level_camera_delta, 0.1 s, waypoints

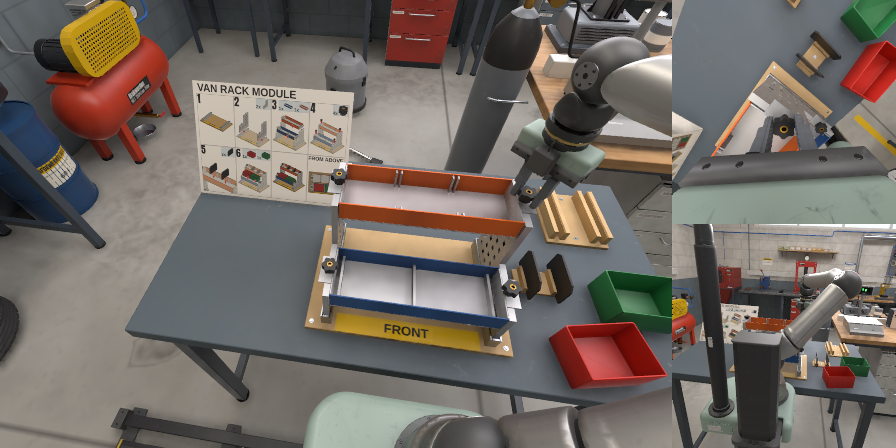R 343 425 408, 0 100 0, 58 0 -81, 29. Base. Camera 681, 0 78 63, 100 0 0

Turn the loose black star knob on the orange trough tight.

R500500500500602500471 B500500500
